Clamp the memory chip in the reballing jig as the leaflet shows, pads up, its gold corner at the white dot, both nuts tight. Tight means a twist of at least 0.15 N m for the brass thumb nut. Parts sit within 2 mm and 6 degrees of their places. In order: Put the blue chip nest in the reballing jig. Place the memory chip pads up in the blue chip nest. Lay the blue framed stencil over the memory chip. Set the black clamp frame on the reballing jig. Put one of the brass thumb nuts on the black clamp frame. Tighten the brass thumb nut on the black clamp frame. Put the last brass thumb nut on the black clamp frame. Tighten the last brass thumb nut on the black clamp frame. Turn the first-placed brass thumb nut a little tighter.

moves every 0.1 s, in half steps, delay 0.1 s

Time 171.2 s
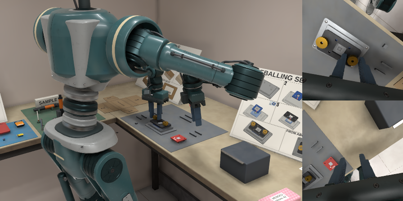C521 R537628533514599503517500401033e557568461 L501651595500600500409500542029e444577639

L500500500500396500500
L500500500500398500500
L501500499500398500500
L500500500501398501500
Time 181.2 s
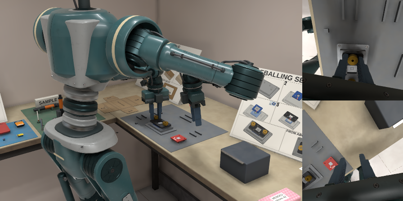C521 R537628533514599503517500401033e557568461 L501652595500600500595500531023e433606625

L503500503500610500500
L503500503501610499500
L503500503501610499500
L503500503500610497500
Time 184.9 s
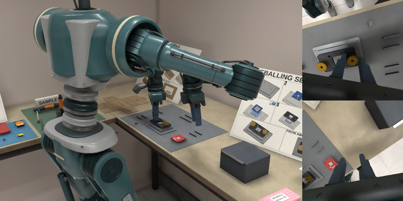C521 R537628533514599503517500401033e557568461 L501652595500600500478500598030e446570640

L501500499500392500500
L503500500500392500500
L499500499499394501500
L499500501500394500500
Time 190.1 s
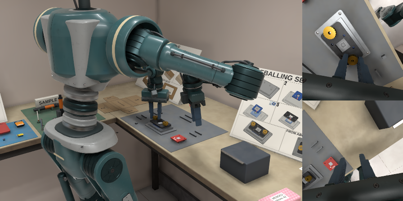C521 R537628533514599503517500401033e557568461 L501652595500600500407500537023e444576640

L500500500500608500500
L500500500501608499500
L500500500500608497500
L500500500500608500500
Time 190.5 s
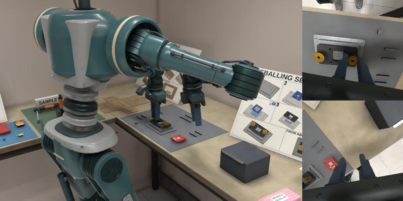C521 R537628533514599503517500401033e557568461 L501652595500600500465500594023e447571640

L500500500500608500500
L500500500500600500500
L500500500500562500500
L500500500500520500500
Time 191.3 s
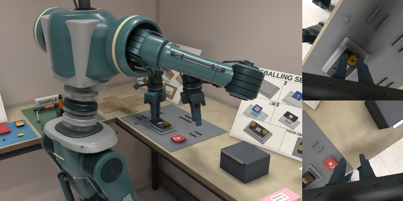C521 R537628533514599503517500401033e557568461 L501652595500600500551500586024e449566640

hold
hold
L500500500500476500500
L500500500500432500500
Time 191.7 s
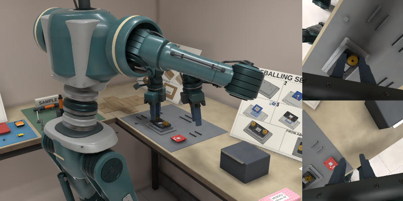C521 R537628533514599503517500401033e557568461 L501652595500600500549500587030e449566640

L500500500500404500500
L499500501500396500500
L501500501500394500500
L500500500500392500500
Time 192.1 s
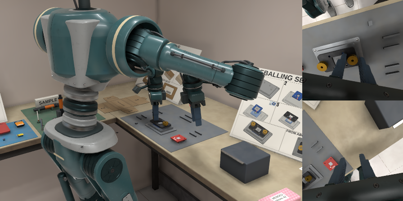C521 R537628533514599503517500401033e557568461 L501652595500600500469500595030e446571640

L500500500500394500500
L500500500499394501500
L500500500499394501500
L500500500500394500500
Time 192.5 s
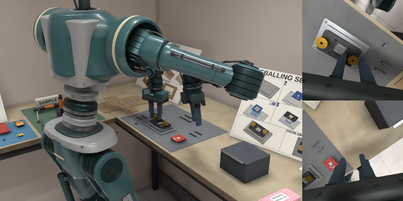C521 R537628533514599503517500401033e557568461 L501651595500600500414500552030e445574640

L500500500500394500500
L500500500500394500500
L500500500500394500500
L500500500500394500500
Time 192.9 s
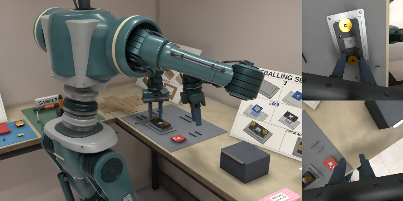C521 R537628533514599503517500401033e557568461 L501651595500600500407500463030e442581639

L500500500500394500500
L500500500500392500500
L500500500500392500500
L500500500499394501500
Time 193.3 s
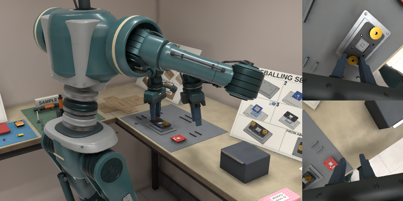C521 R537628533514599503517500401033e557568461 L501651595500600500464500407030e439586637

L501500499499394501500
L500502500501394501500
L500500500501394501500
L501500499500394500500
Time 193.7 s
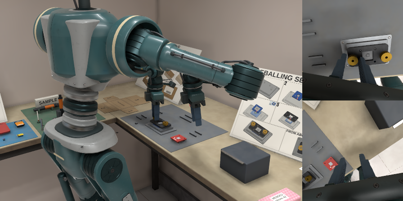C521 R537628533514599503517500401033e557568461 L501652595500600500534500406030e438591635

L501500499500418500500
L500500500500462500500
hold
hold
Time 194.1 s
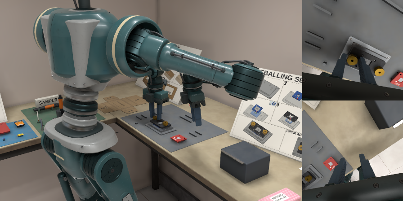C521 R537628533514599503517500401033e557568461 L501652595500600500573500432030e436596632

L500500500500502500481
hold
hold
hold
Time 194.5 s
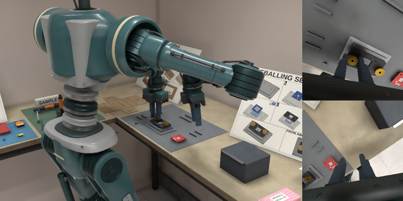C521 R537628533514599503517500401033e557568461 L501652595500600500573500432023e436596633

L500500500500506500500
L500500500500540500500
L500500500501578499500
L500500500501594499500
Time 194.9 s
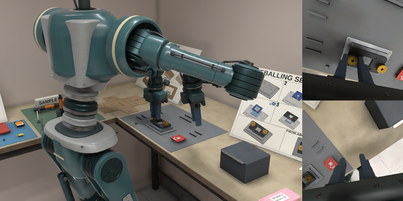C521 R537628533514599503517500401033e557568461 L501652595500600500556500417023e437595633

L500500500500598500500
L500500500500598500500
L500500500500596500500
L500500500500596500500
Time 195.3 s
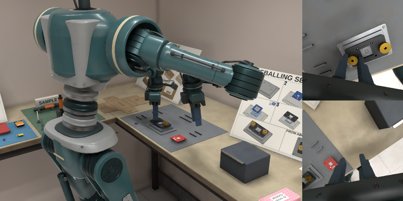C521 R537628533514599503517500401033e557568461 L501652595500600500485500401023e439589636

L500500500500598500500
L500500500500598500500
L501500501500598500500
L501500501500598500500
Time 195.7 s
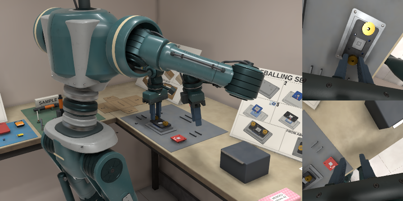C521 R537628533514599503517500401033e557568461 L501652595500600500422500438023e441583638

L501500501500596500500
L501500501499596499500
L501500501499590499500
L501500501501556499500
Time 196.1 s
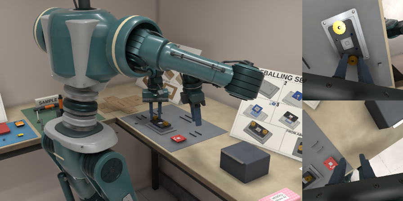C521 R537628533514599503517500401033e557568461 L501652595500600500400500507023e443578639

L501500501501520499500
hold
hold
L501500501500514500500
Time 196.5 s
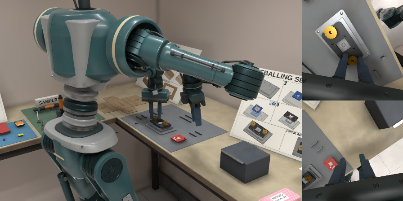C521 R537628533514599503517500401033e557568461 L501652595500600500403500523023e444577639

L501500501500530500500
L501500501500538500500
L501500501500538500500
L501500501500538500500
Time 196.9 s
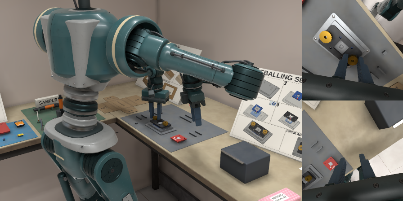C521 R537628533514599503517500401033e557568461 L501652595500600500412500548023e445575639

L501500501500538497500
L501500501500538497500
L501500501500538500500
L501500501500538500500
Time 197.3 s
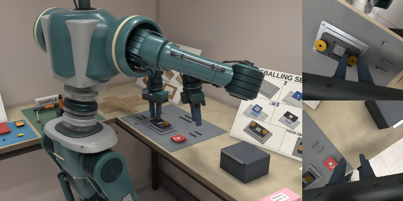C521 R537628533514599503517500401033e557568461 L501652595500600500430500571023e445573640

L501500501500538500500
L501500501500538500500
L501500501500538500500
L501500501500536500500
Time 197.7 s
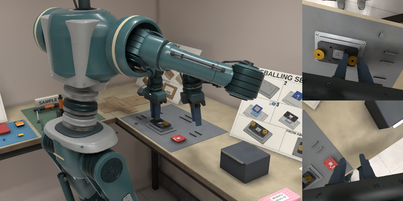C521 R537628533514599503517500401033e557568461 L501652595500600500450500586023e446572640

L501500501500536500500
L501500501500528500500
L501500501500518500500
L501500501499514499500
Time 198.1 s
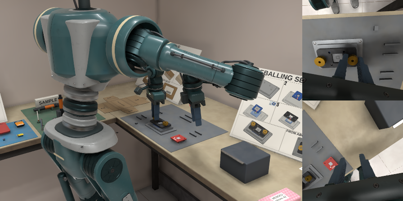C521 R537628533514599503517500401033e557568461 L501652595499600500472500596023e447571640

L501500501500512497500
L501500501501512499500
L501500501500512500500
L501500501500514500500
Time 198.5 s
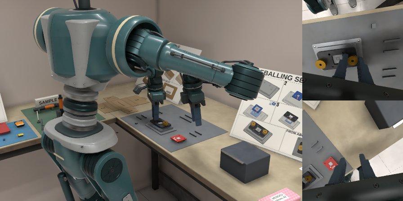C521 R537628533514599503517500401033e557568461 L501652595500600500481500598023e447570640

L501500501500514500500
L501500501500512500500
L501500501500512500500
L501500501500514500500
